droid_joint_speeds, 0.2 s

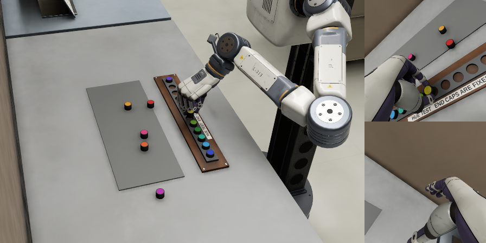R joints 99 26 -68 87 -116 97 -126, 626 -94 336, 0 0 -100, 100 0 0, 96, tips 15 -12 123, 21 106 124, 4 106 125, -13 107 122, -28 104 102. L joints 46 59 -63 140 32 -87 72, 422 194 44, 0 0 -100, -100 0 0, 8, tips 15 -30 124, 15 -61 126, 7 -45 63, -10 -42 56, -22 -42 51. Torso joints 688. Camera 842 1191 887, -29 -72 -63, -94 33 5

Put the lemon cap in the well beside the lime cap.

[0.00, 0.00, 0.00, 0.00, 0.00, 0.00, 0.00, 0.00, 0.000, 0.000, 0.000, 0.000, 0.000, 0.000, 0.000, 0.000, 0.000, 0.000, 0.000, 0.000, 0.000, 0.000, 0.000, -0.03, -0.01, -0.02, -0.03, -0.04, 0.03, 0.00, 1.00, 0.000, 0.000, 0.000, 0.000, 0.000, 0.000, 0.000, 0.000, 0.000, 0.000, 0.000, 0.000, 0.000, 0.000, 0.000, 0.000]
